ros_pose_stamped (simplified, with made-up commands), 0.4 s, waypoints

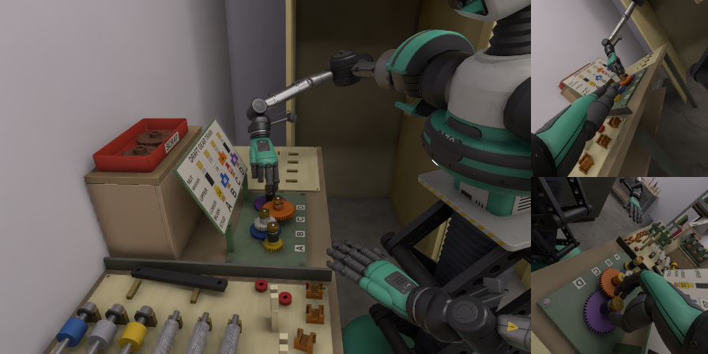R 421 -307 79, 0 0 -100, 1 100 0, 31, tips 15 24 125, 23 70 125, 6 70 126, -10 40 66, -21 39 60. L 318 108 51, 15 -44 -88, -31 83 -47, 30, tips 55 -104 74, 27 -144 97, 4 -153 102, -17 -145 98, -40 -122 85. Base. Camera 578 510 547, -15 -87 -47, -98 19 -3
right_pose: {position: {x: 0.4209, y: -0.3070, z: 0.0788}, orientation: {x: 0.007, y: 1.000, z: 0.001, w: 0.002}}
right_gripper: {position: 0.0312}
right_thumb: {thumb_x: 0.0149, thumb_y: 0.0239, thumb_z: 0.1247}
right_index: {index_x: 0.0235, index_y: 0.0699, index_z: 0.1255}
right_middle: {middle_x: 0.0060, middle_y: 0.0704, middle_z: 0.1258}
right_ring: {ring_x: -0.0095, ring_y: 0.0399, ring_z: 0.0662}
right_little: {little_x: -0.0212, little_y: 0.0391, little_z: 0.0596}
left_pose: {position: {x: 0.3179, y: 0.1079, z: 0.0506}, orientation: {x: -0.169, y: 0.956, z: -0.239, w: 0.037}}
left_gripper: {position: 0.0301}
left_thumb: {thumb_x: 0.0554, thumb_y: -0.1036, thumb_z: 0.0744}
left_index: {index_x: 0.0269, index_y: -0.1438, index_z: 0.0966}
left_middle: {middle_x: 0.0044, middle_y: -0.1535, middle_z: 0.1022}
left_ring: {ring_x: -0.0173, ring_y: -0.1446, ring_z: 0.0978}
left_little: {little_x: -0.0399, little_y: -0.1225, little_z: 0.0854}
base: {forward: 0.0000, left: 0.0000, turn_left: 0.000}

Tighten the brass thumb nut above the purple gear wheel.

right_pose: {position: {x: 0.4210, y: -0.3079, z: 0.0787}, orientation: {x: -0.475, y: 0.880, z: 0.000, w: 0.002}}
right_gripper: {position: 0.0210}
right_thumb: {thumb_x: 0.0149, thumb_y: 0.0299, thumb_z: 0.1247}
right_index: {index_x: 0.0235, index_y: 0.0649, index_z: 0.1255}
right_middle: {middle_x: 0.0060, middle_y: 0.0644, middle_z: 0.1258}
right_ring: {ring_x: -0.0096, ring_y: 0.0406, ring_z: 0.0656}
right_little: {little_x: -0.0208, little_y: 0.0393, little_z: 0.0590}
left_pose: {position: {x: 0.3181, y: 0.1083, z: 0.0504}, orientation: {x: -0.169, y: 0.956, z: -0.239, w: 0.037}}
left_gripper: {position: 0.0300}
left_thumb: {thumb_x: 0.0558, thumb_y: -0.1038, thumb_z: 0.0736}
left_index: {index_x: 0.0275, index_y: -0.1429, index_z: 0.0970}
left_middle: {middle_x: 0.0043, middle_y: -0.1528, middle_z: 0.1018}
left_ring: {ring_x: -0.0174, ring_y: -0.1447, ring_z: 0.0977}
base: {forward: 0.0001, left: 0.0000, turn_left: 0.000}
